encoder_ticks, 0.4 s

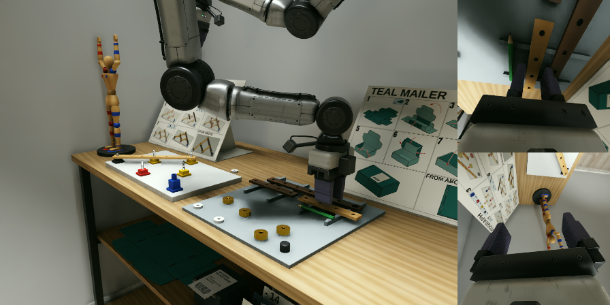R joints 54 -17 -57 73 39 -90 10, 494 237 396, 15 35 -93, -85 53 6, 94. L joints 14 1 -110 91 12 -85 -32, 17 -93 51, 0 0 -100, 63 -78 0, 30. Torso joints 542. Camera -702 146 336, 97 -3 -25, -3 -100 -1
2657,1860,1395,2876,2493,1019,2166,94,2203,2061,795,3079,2190,1083,1689,30,542

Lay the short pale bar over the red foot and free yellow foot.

2657,1860,1395,2876,2493,1019,2166,94,2198,2055,792,3035,2188,1119,1678,30,542
